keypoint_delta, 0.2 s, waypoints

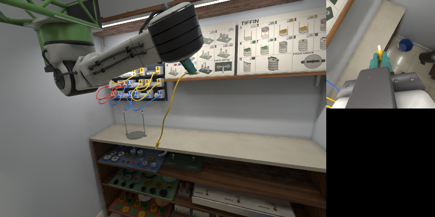R 133 18 707, 57 80 17, 29 0 -96, 14. Base. Camera 476, -2 26 97, 100 7 0

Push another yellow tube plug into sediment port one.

R500500500504500486496500512 B488521500
